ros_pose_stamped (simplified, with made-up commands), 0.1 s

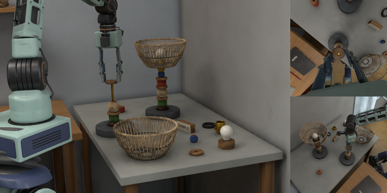R 487 42 973, 0 -1 -100, 34 -94 1, 50. Base. Camera -962 -1171 1350, 79 57 -24, 58 -81 -4
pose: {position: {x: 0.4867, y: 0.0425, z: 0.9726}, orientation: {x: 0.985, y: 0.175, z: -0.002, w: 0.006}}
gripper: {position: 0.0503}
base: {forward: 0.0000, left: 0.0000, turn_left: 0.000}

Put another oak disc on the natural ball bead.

pose: {position: {x: 0.4864, y: 0.0415, z: 0.9446}, orientation: {x: 0.985, y: 0.175, z: -0.002, w: 0.006}}
gripper: {position: 0.0406}
base: {forward: -0.0001, left: -0.0001, turn_left: 0.000}
